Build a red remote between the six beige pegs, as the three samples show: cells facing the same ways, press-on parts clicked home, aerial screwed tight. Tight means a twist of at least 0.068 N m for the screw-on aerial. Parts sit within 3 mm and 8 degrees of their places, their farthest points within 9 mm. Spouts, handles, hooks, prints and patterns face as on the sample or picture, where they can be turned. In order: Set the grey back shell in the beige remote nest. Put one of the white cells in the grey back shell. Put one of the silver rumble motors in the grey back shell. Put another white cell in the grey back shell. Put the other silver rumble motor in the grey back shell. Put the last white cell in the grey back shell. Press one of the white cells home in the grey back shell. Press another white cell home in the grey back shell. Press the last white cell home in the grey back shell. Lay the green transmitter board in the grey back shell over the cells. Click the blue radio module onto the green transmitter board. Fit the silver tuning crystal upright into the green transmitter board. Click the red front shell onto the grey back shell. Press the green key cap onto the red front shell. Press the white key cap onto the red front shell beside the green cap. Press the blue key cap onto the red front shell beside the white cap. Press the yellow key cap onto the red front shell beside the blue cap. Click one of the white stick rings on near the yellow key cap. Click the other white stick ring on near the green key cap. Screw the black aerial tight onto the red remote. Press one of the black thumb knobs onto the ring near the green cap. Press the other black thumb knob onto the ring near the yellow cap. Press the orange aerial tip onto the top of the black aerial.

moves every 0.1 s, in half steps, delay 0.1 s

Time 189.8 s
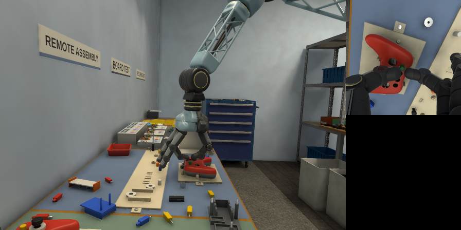C506 R516559442497600499402497480004t500484657i530601674m500512660r470601674e584399465

R460490465500506500500i500518487r500518487e474502482
R444500448499510502500i500514490r500514490e455510470
R431510436501514502500i500506495r500506495e440518462
R427514430501516502500i500505496r500505496
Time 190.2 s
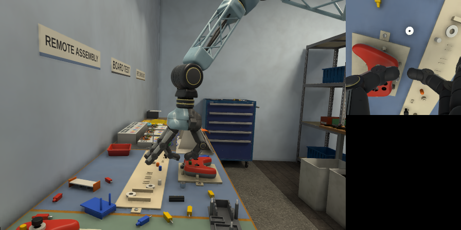C506 R508558434497600499401497485013t500480658i530615665m500517660r470615665e580399461

R428514433501514504500i500506495r500506495
R438514442499512504500i500508493r500507493
R456518458
R471522473499504502500r500503497
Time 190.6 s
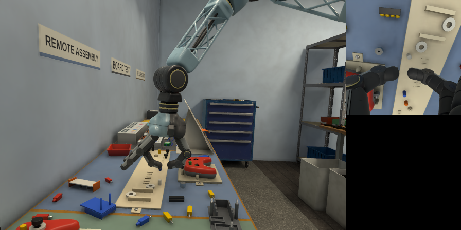C506 R493562420495600499400495495014t500480658i530623659m500518660r470621660e565405451

R485516487i500503497r500505496
Rr500505496
Rr500504496
Rr500501499
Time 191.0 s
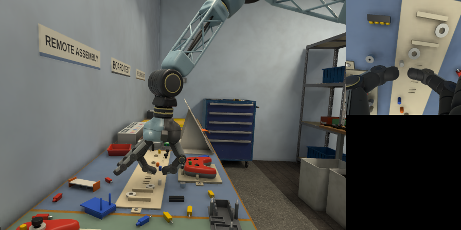C506 R491564419494600499400494495014t500480658i530622659m500518660r470624658e563406449

R500502500r500501499
R502508499r500503497e497510503
R503518497e493514502
R503522497e490516499
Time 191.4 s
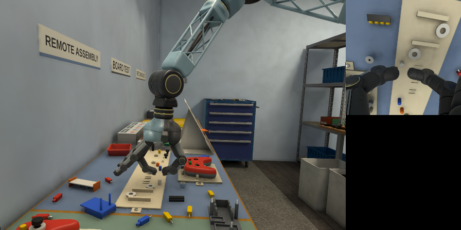C506 R491565418494600499400494495014t500480658i530622659m500518660r470622659e563408450

R502522499e488514497
R502516501e492510498
R500512500e494508498
Re498504499
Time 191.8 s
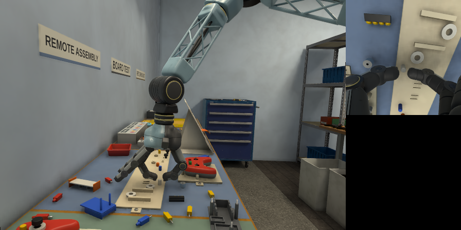C506 R492569418494600499400494495014t500480658i530622659m500518660r470622659e561410449

hold
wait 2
Rt500502500i500502498m500498500r500503498
Rt500505500m500495500
hold
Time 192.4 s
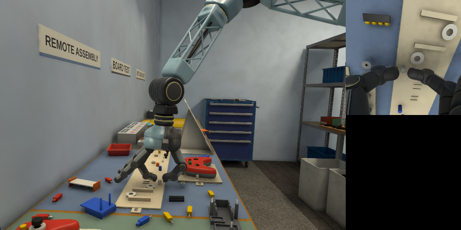C506 R492569418494600499400494495014t500480658i530622659m500518660r470623659e561410449

Rt500504500i500503497m500495500
Rt500504500m500495500
Rm500495500
Rt500499500m500499500
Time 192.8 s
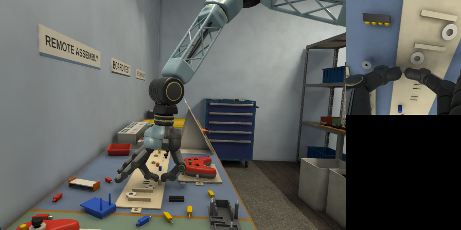C506 R492569418494600499400494495003t500485658i530621660m500512660r470624657e561410449

Rt500502498i500502498m500495497r500498502
R502500501i500499500r500494505
R505488504t500504498i500499501m500495497r500493506
R509476511i500499501m500494497r500492506
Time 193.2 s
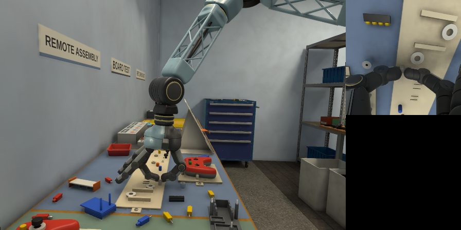C506 R492569418494600499400494495003t500485658i530618663m500511660r470621660e561410449

R522468525501502498500i500499500m500493497r500492506
R536468540501504498500t500505497i500498501m500492496r500492506
R550468556501506498500t500506497i500497502r500492505e551466532
R558466565501508498500i500493505m500491495r500492505e560464537
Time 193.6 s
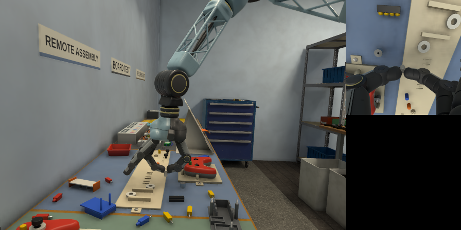C506 R498562426495600500400495498003t500485658i530615665m500511660r470611668e569402453

R564466571501508496500t500507496i500492505m500490494r500493504e564464538
R563468569499508496500i500492505m500489494r500494504
R559472563499508498500t500508496i500493504r500494503
R550478556501506498500t500508495i500492504m500488493r500494503
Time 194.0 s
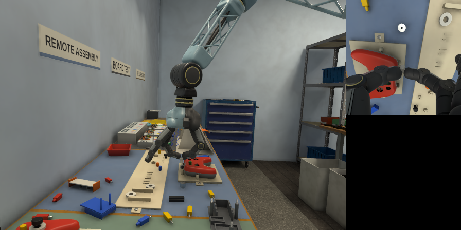C506 R510556438497600500400497503002t500485658i530607670m500511660r470604672e579397459

R539490543501504498500t500509495i500492504m500487493r500494503
R525502528i500492504r500495502
R514506515
hold
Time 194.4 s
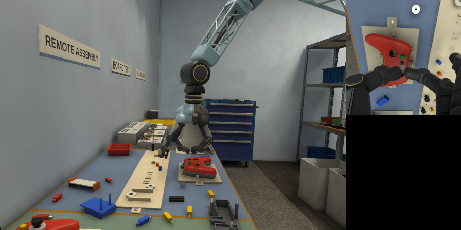C506 R517555447497600500400497505002t500485658i530598675m500511660r470596675e587393462

Ri500497501r500499501
R500500500
R499502502
R498510501e498512508
